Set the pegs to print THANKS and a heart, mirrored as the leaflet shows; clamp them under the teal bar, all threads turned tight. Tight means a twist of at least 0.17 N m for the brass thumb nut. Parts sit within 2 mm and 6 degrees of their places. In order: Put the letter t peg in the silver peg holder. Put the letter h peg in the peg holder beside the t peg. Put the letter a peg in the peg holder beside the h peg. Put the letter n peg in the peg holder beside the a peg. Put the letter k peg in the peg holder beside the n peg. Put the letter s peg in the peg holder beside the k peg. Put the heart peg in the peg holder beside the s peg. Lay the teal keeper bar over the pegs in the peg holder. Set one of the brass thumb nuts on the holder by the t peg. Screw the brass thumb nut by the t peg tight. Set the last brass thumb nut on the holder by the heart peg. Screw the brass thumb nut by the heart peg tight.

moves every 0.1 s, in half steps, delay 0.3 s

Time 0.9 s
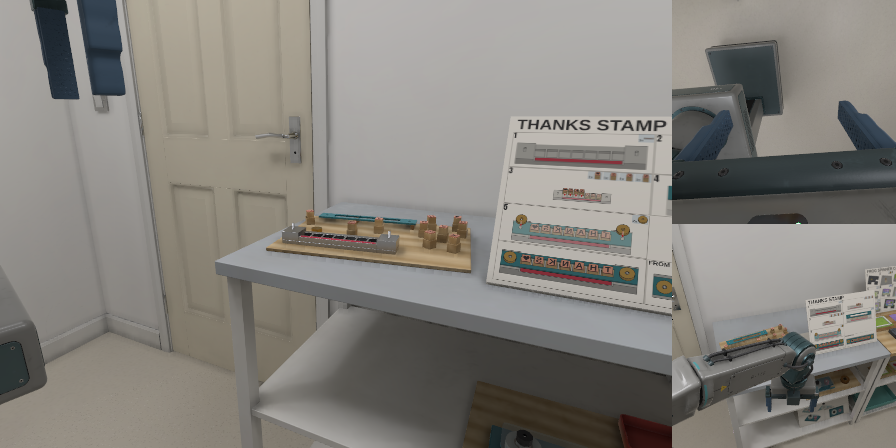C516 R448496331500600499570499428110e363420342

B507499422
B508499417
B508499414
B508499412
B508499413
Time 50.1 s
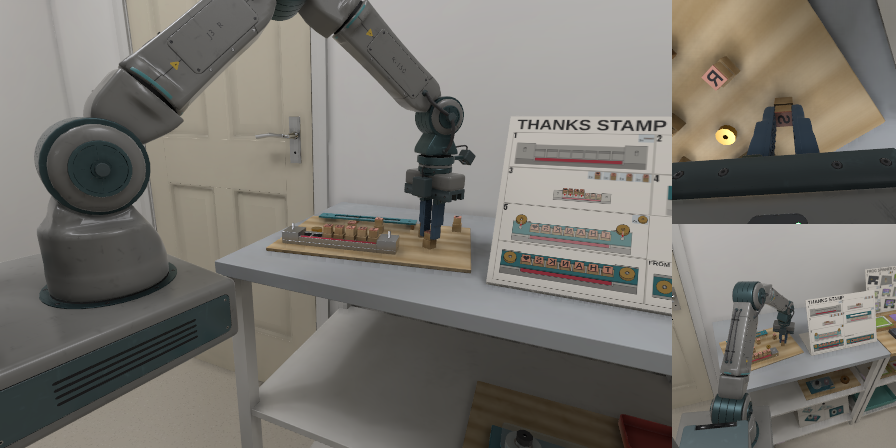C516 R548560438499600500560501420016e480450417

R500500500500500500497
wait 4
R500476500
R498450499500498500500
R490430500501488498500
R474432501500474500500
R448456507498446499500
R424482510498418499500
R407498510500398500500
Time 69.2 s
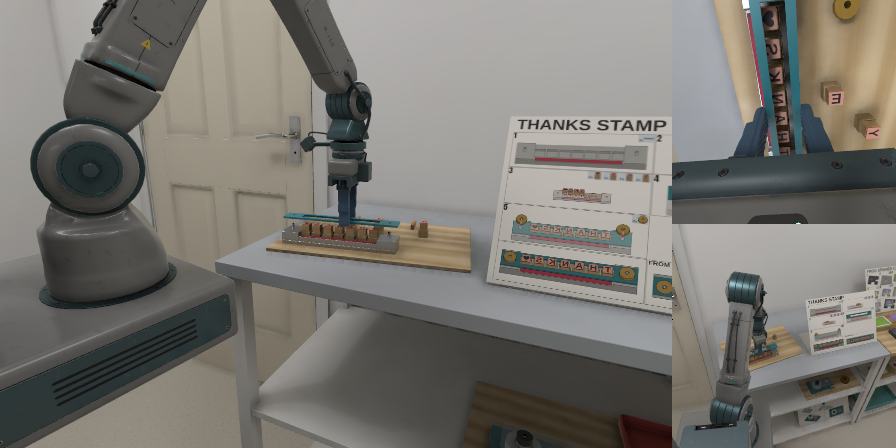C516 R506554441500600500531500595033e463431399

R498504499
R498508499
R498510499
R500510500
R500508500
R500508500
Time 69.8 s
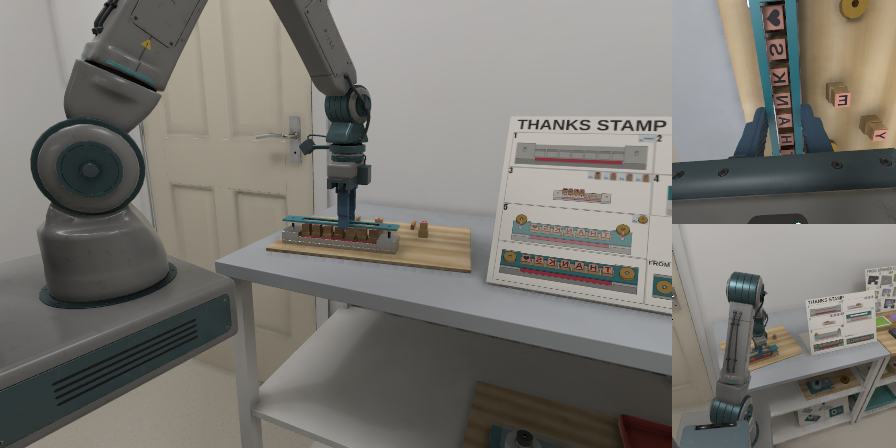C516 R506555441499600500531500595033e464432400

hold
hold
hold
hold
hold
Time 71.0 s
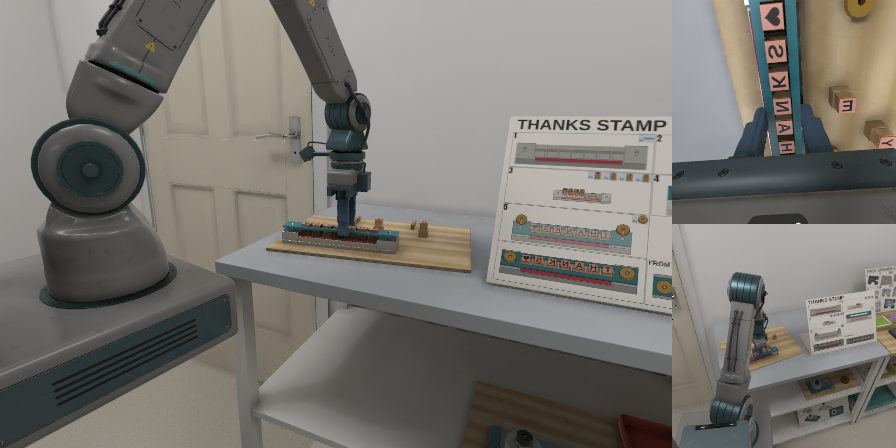C516 R506559441499600500531500595033e466433401

hold
hold
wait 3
R503478500
R504458501500506500496
R517454504500526500500
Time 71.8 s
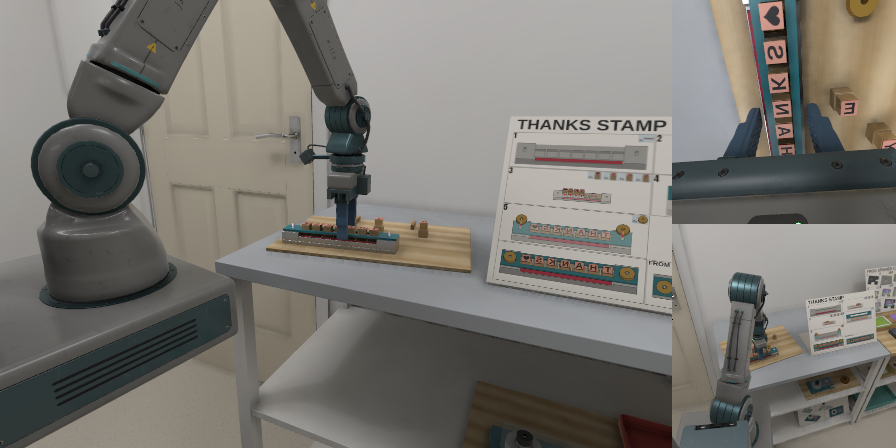C516 R506560441499600500531500595046e466433401

R527470510500548500500
R544486514499574502500
R556496518499594502500e512518535
R562500520500606500500
R564504521498608499500
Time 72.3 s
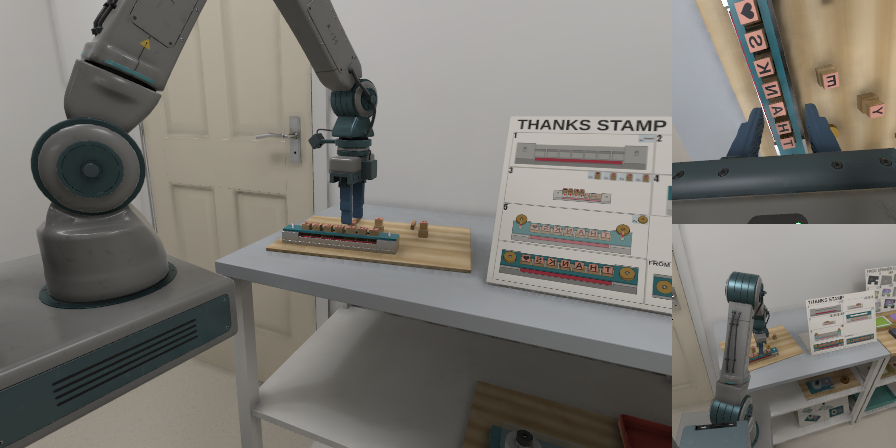C516 R511552443499600500557500582042e464432401

R562512520498604499500
R556524518500594500500
R542522513500572500500
R527512507500546500500
R512504504500522500500
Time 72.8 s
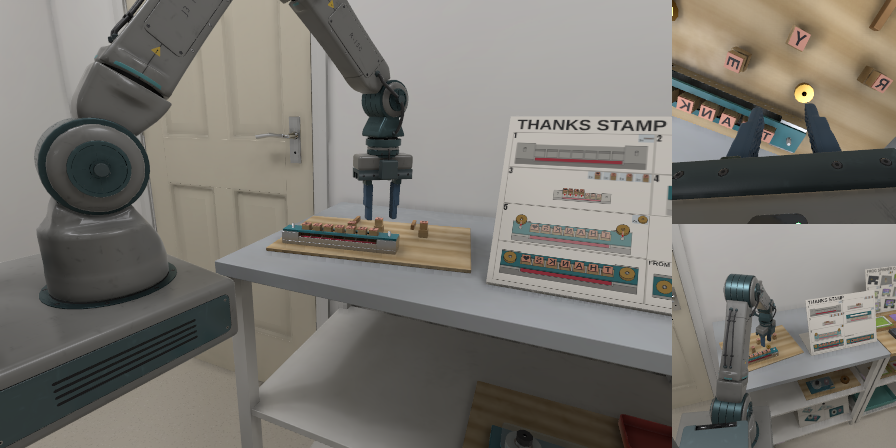C516 R527554447500600500600500507042e469439412

hold
hold
hold
R499508502500496500500
R498518503500492500500
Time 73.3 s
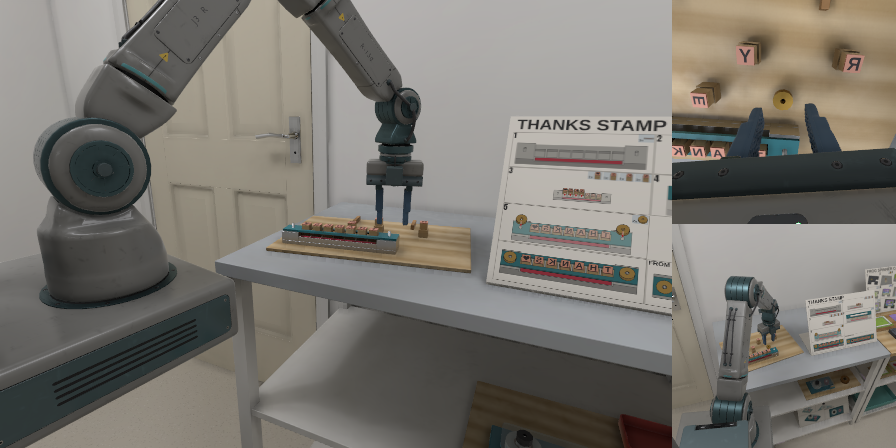C516 R530556448500600500599500485042e471442414

R496534502
R498542499
R500540500
R500528500
R500514500
hold
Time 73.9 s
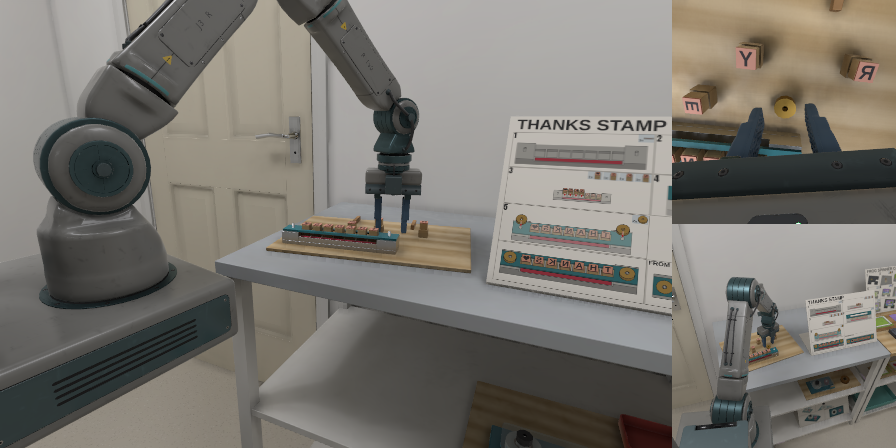C516 R530562448499600500599501489042e474445416

hold
R500500500500500500478
hold
hold
hold
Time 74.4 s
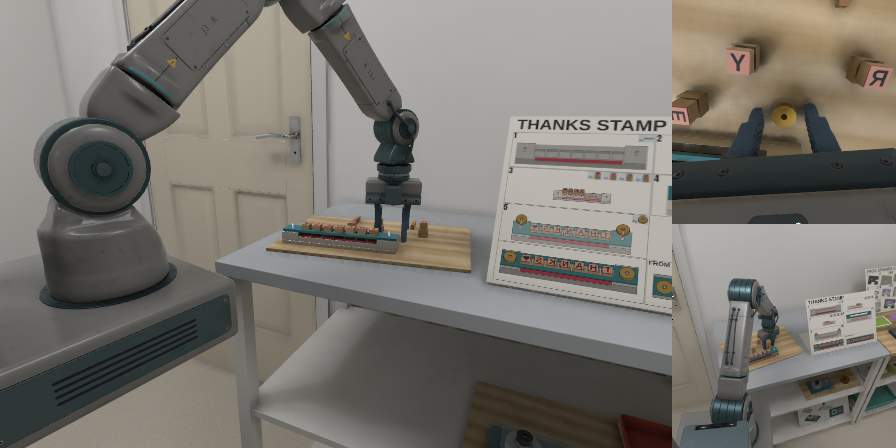C516 R530565448499600500599501489042e475446417

hold
R500500500500500500496
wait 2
R500472500
R500446500500502500500
R499426494501514498500
R500432486500532500500
R502454472499564502500
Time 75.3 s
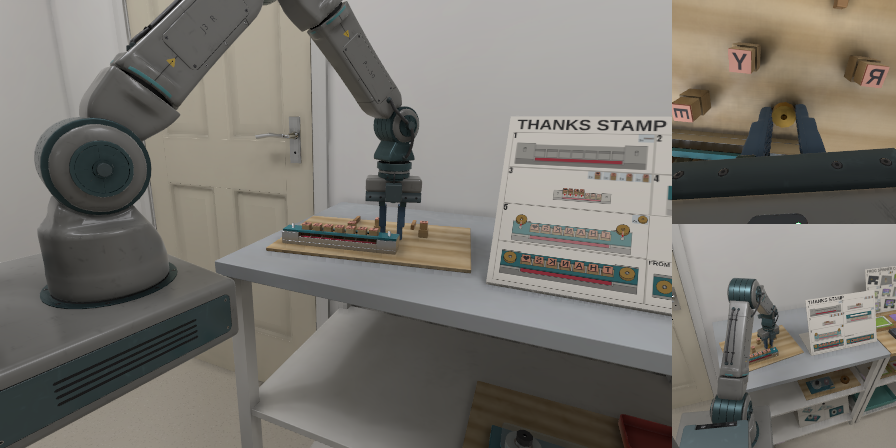C516 R530560448500600500599500488023e473443415

R503482461499592502500
R502506455499608502500
R502514455500606500500e486500517
R501512464500582500500
R502506477498554499500
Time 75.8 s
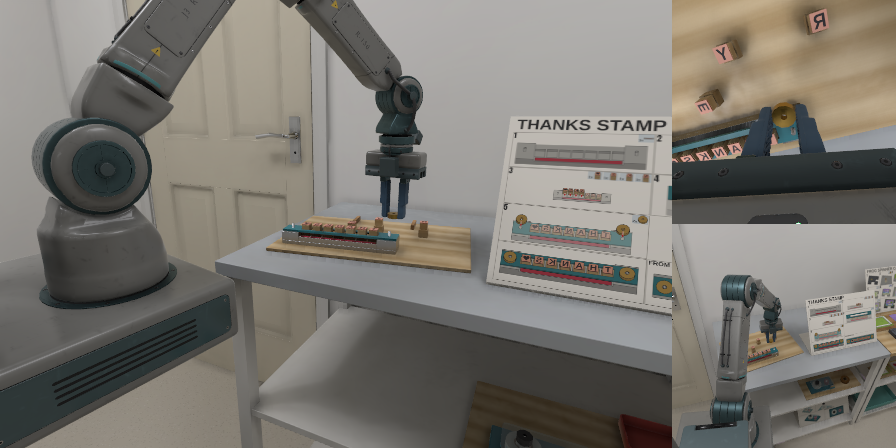C516 R530551441500600500576500435023e466438413

R501500488498528499500
R501500496
hold
hold
R492502497
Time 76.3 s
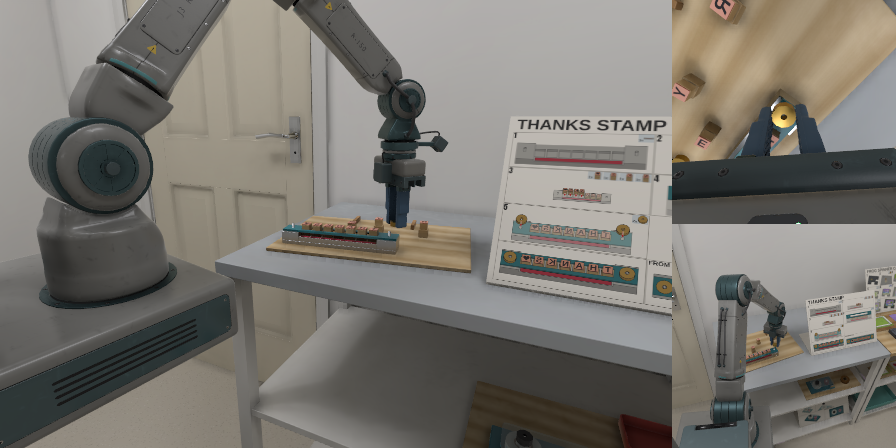C516 R530553436500600500541500409023e464439416

R486504492
R483504490
R486504492
R489504495
R494506498
R498508499
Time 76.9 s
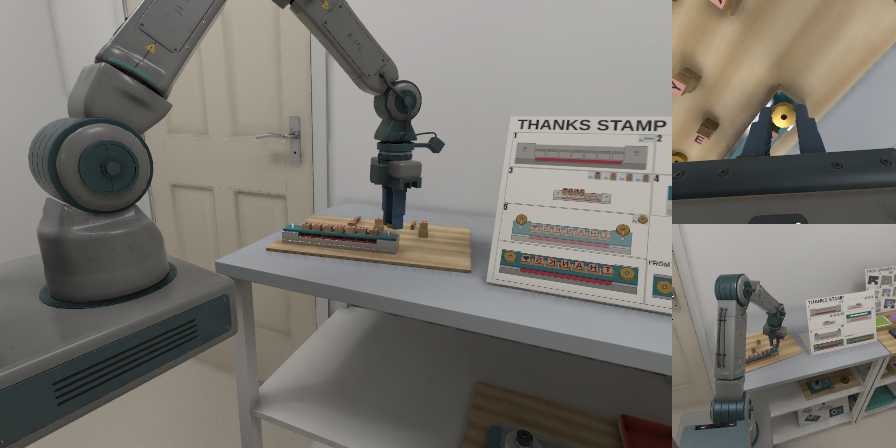C516 R528553434501600500541500409023e463437415

R500512500
R500512500
R500512500
R500508500
R500504500
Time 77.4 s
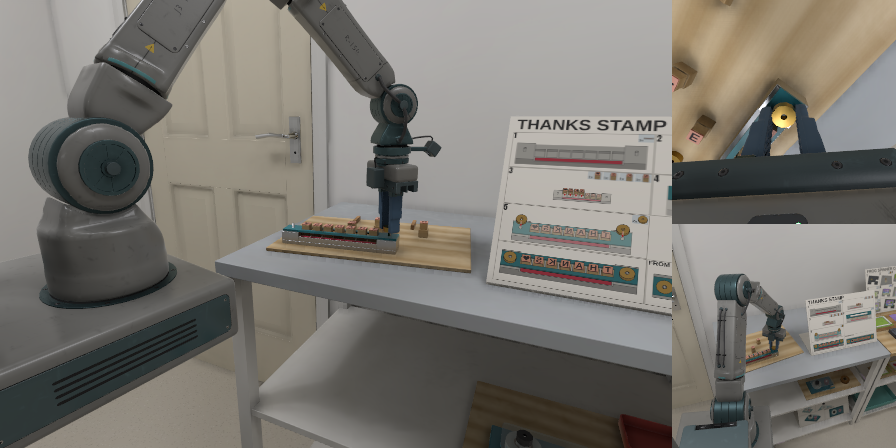C516 R527556434500600500541500409023e464438415

hold
hold
R500502500500542503504
R500502500500584503500
R500502500499608502500
R500502500500610500500
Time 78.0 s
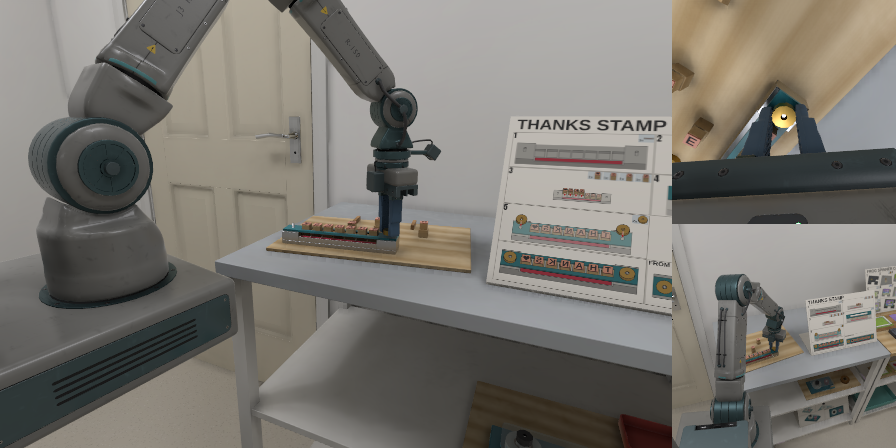C516 R527557434500600500540500408023e464439416

R500502500500612500500
R502502501500612500500
R502502501499610502500
R502502501499602502500
R502502501500568500500
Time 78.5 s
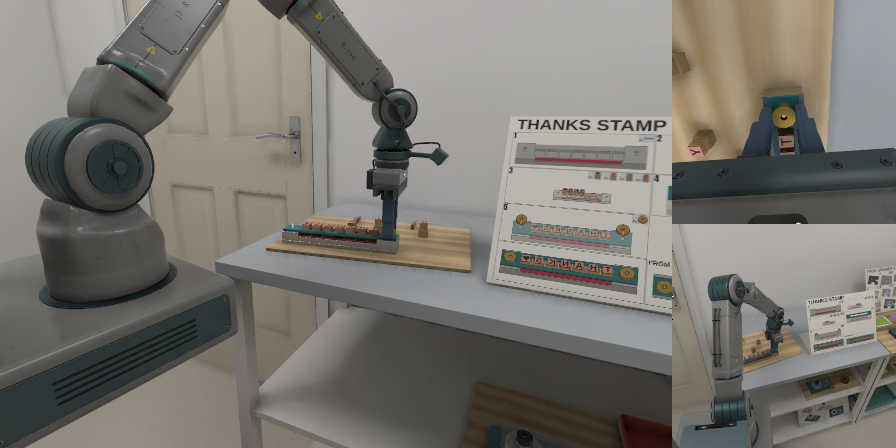C516 R527557434500600500452500412023e460441424

R502502501500524500510
R500502500500464500506e503498495
R500502500500416500500
R501498498501390498500
R501498498501386498500
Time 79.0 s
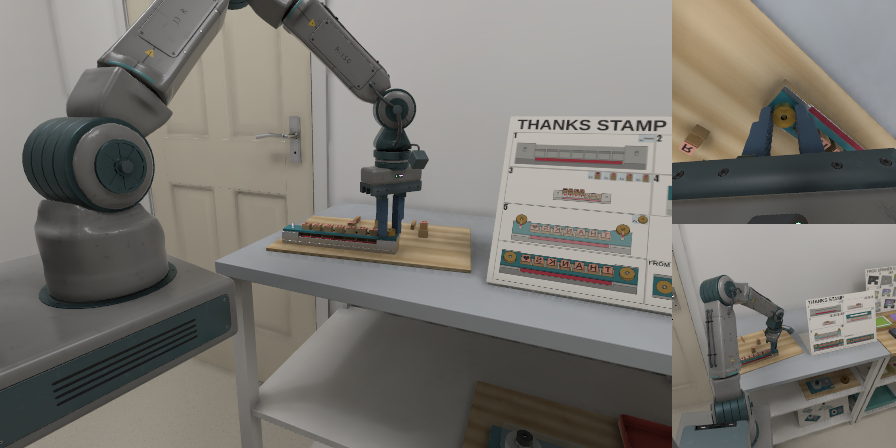C516 R527557434500600500413500451033e458443428

R500498500500386500500
R498500499500386500500
R500498500500386500500
R501500498501394498500
R500500500501430498500
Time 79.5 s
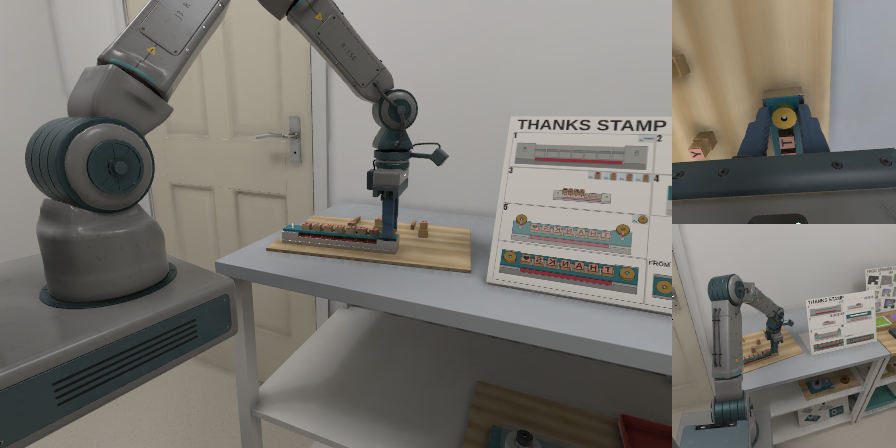C516 R527557434500600500487500401029e463440419

R500500500500478500490
R499500502499540502500
R500500500499586502500
R500500500500610500500
R500500500500614500495
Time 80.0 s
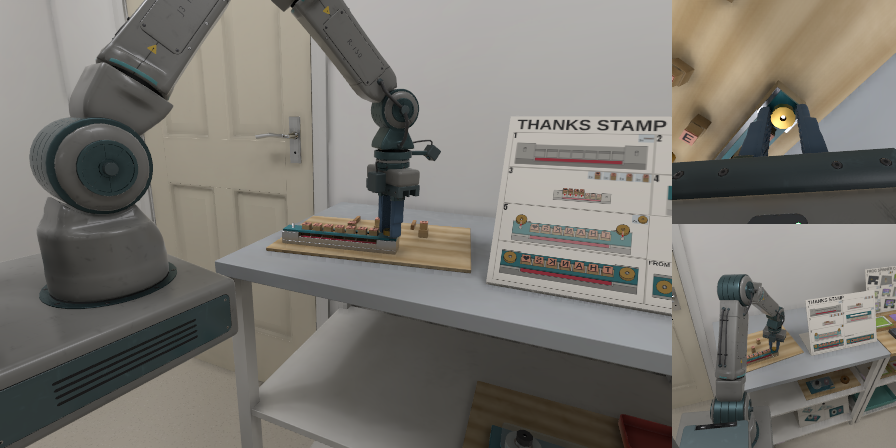C516 R527557434500600500543500410023e465439416

R500500500500614500500e478514541
R500500500500612500500
R500500500499612502500
R500500500499606502500
R502500501500570500500
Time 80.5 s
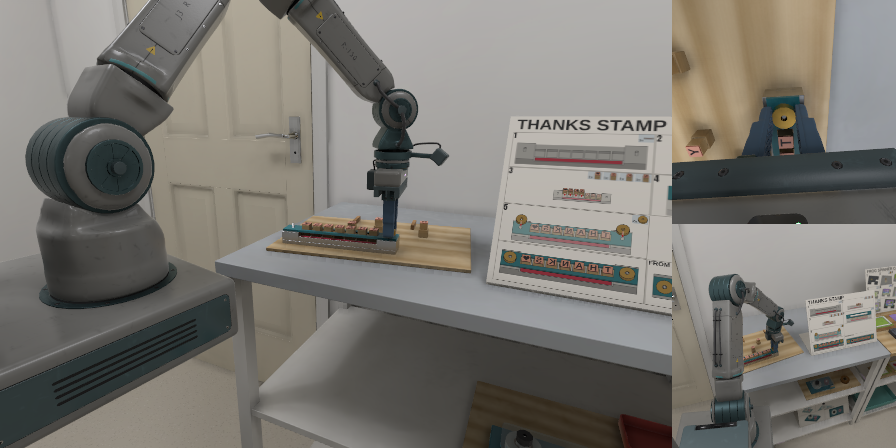C516 R527557434500600500453500412023e460441424

R502500501500522500510
R499500502500462500506
R500500500500416500500
R498500499500392500500
R501500498500386500500
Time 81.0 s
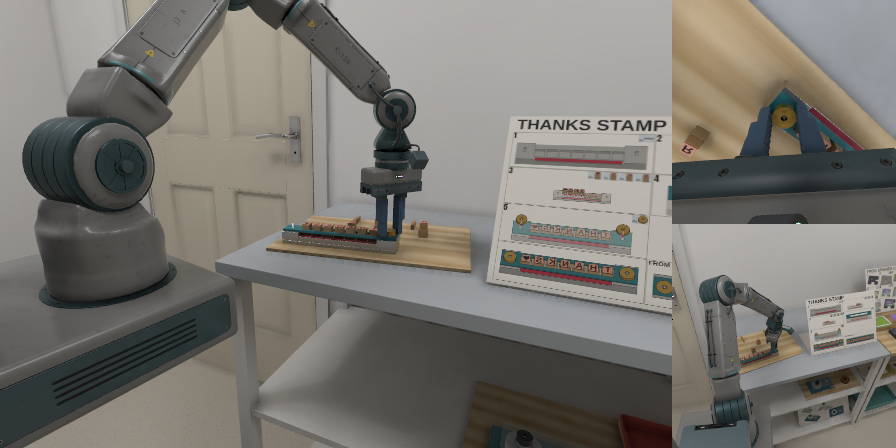C516 R527557434500600500413500451031e458443428

R500500500500386500500
R500500500501386498500
R500500500501386498500
R500500500500394500500
R500498500500430500500
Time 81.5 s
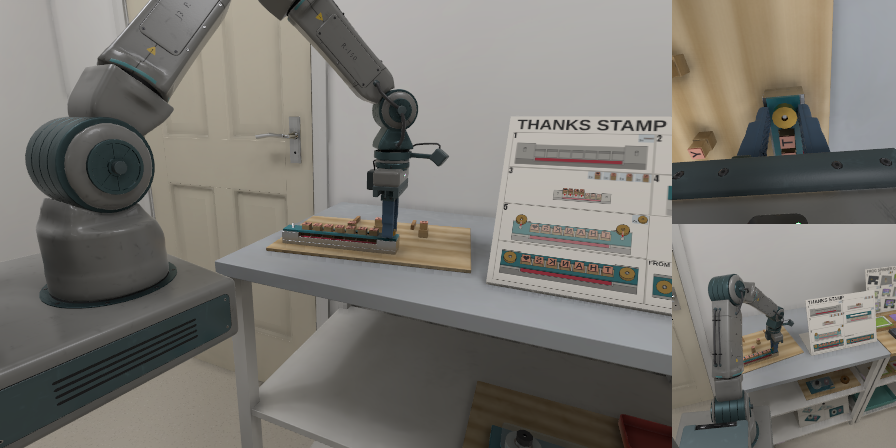C516 R527557434500600500487500401029e463439419

R500498500500478500490
R498500499500538500500e488504516
R500502500500586500500
R500502500499610502500
R500502500499616502495
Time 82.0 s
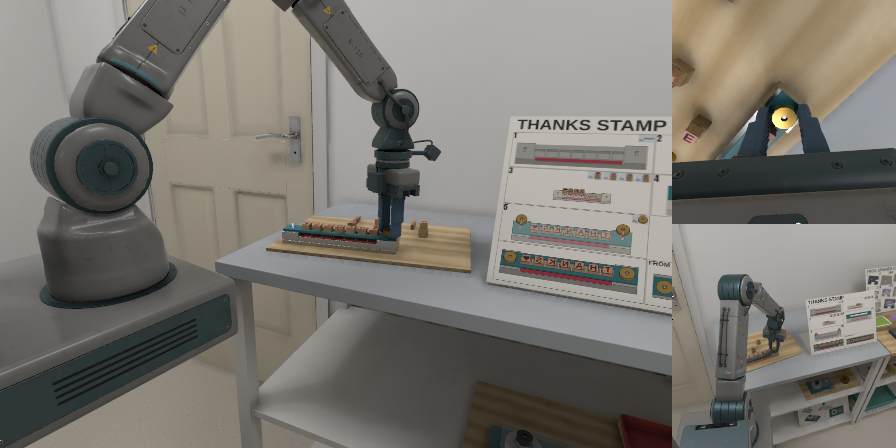C516 R527557434500600500543500410023e465438416

R499502502499614502500
R499502502500614500500
R499502502500614500500
R499502502500608500500
R499502502500570500500
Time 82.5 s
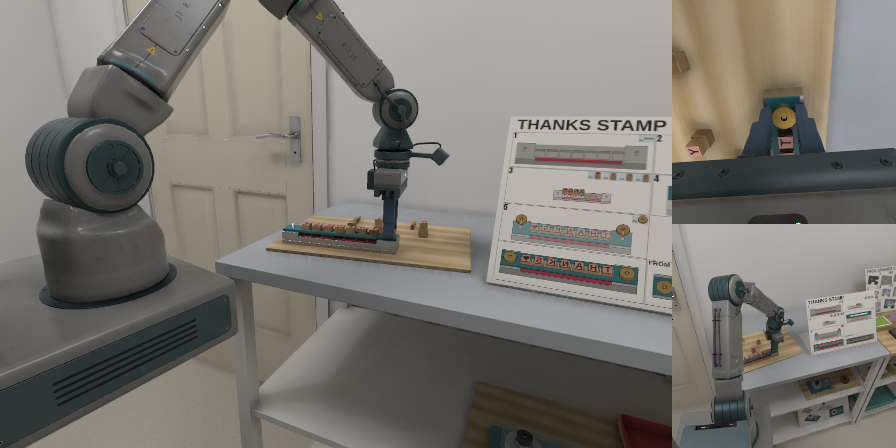C516 R527557434500600500454500411023e460441424

R499502502500522500510
R500502500500462500506
R500500500500416500500
R501498498500392500500
R500500500500386500500e516488470
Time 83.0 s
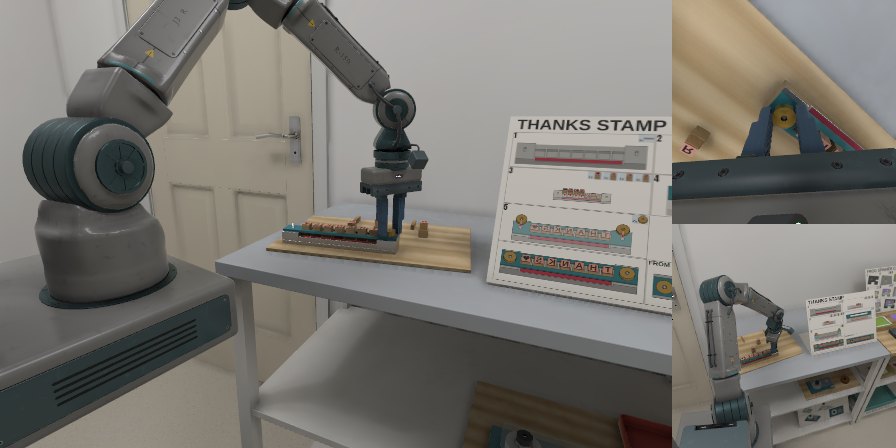C516 R527557434500600500413500451033e458443428

R500500500500386500500
R500500500500386500500
R500498500500386500500
R500500500500394500500
R500500500501430498500
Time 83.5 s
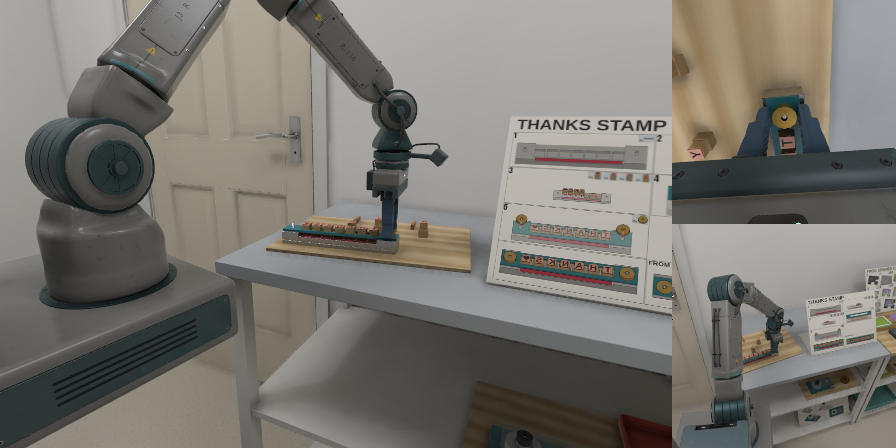C516 R527557434500600500487500401029e463440420

hold
R500498500500496500500
R500500500
hold
R500500500500524500490
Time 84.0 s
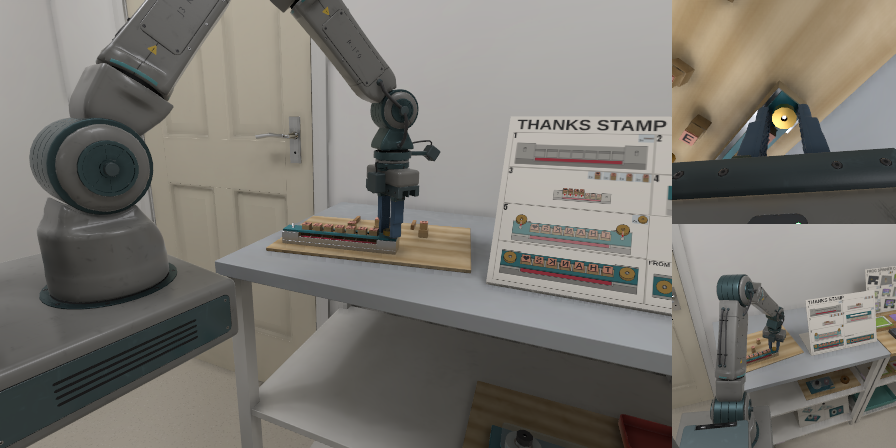C516 R527557434500600500546500411029e465438415

R500500500500564500500
R500500500500598500500
R500500500500612500500
R500500500500614500500
R500502500500614503495
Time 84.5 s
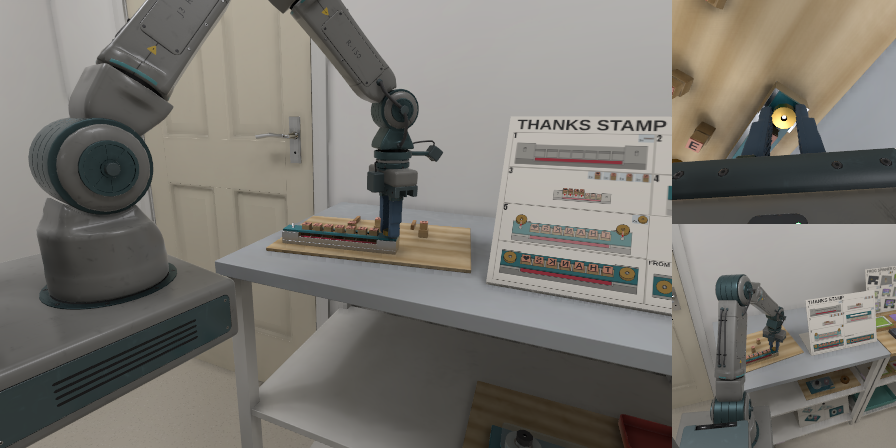C516 R527557434500600500520500402023e463439418

R500502500500614503500e480518542
R500502500500614500500
R500500500498590499500
R500500500500548500500
R500500500500492500510
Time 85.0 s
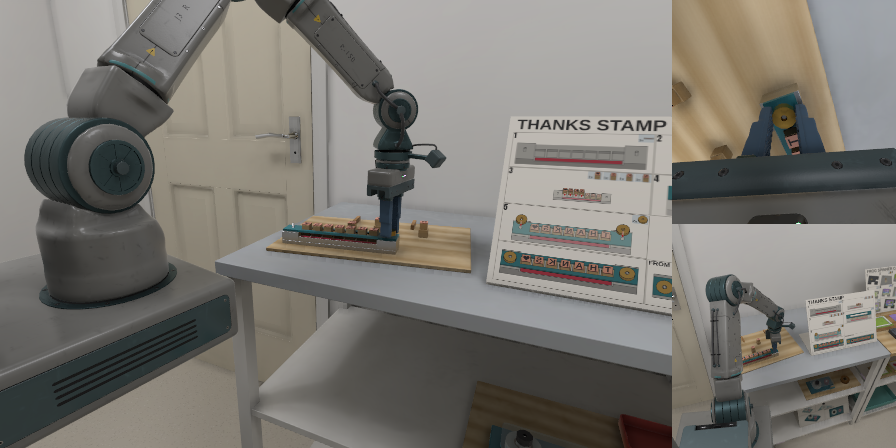C516 R527557434499600500430500429023e459443427

R500500500500436500506
R500500500500400500500
R500498500500388500500
R500498500501386498500
R500498500501386498500
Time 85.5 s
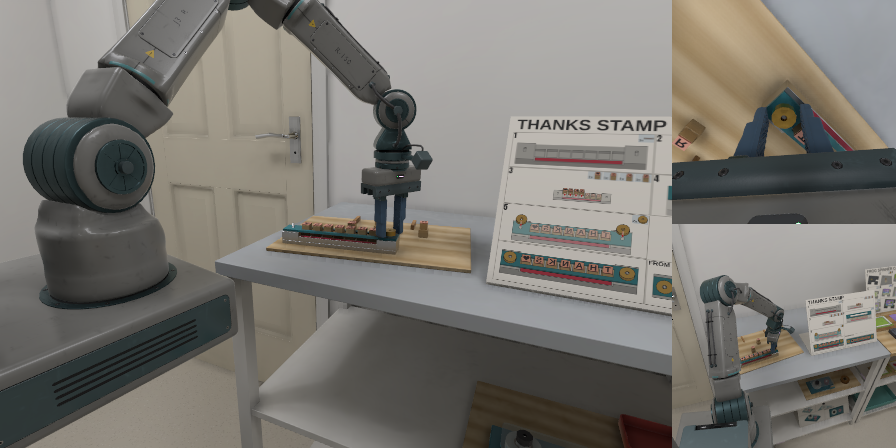C516 R527557434500600500427500432029e459442426

R501500498500386500500
R500500500500386500500
R500500500500410500500
R500498500501452498500
R500500500500510500490
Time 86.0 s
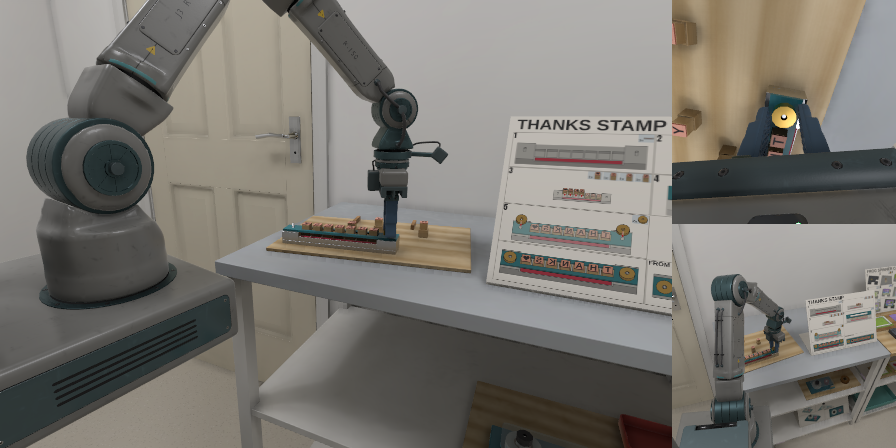C516 R527557434500600500517500401029e464439417

R499500502500564500500
R500502500499600502500
R500502500499612502500
R500502500500614500495e478514541
R500502500500614500500
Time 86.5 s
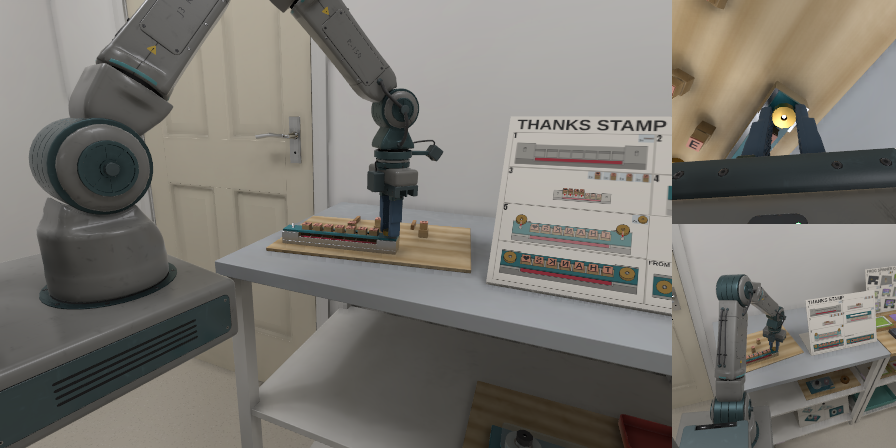C516 R527557434500600500520500402023e463439418

R500502500499614502500
R500502500499614502500
R500502500500590500500
R500502500500550500500
R500502500500492500510
